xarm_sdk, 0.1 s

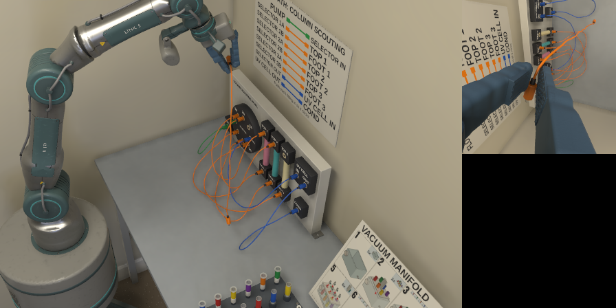R 522 -215 639, 44 -7 -90, -78 46 -42, 11. Base. Camera -201 -1169 1451, 44 58 -69, 79 -61 0
arm.set_servo_cartesian([521.8, -215.1, 638.8, -154.8, 8.4, -116.8])
arm.set_gripper_position(101)
base.move(0.0, 0.0, 0.0)

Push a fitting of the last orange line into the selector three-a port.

arm.set_servo_cartesian([520.8, -215.5, 638.7, -154.8, 8.7, -117.1])
arm.set_gripper_position(12)
base.move(-0.1, 0.0, 0.0)
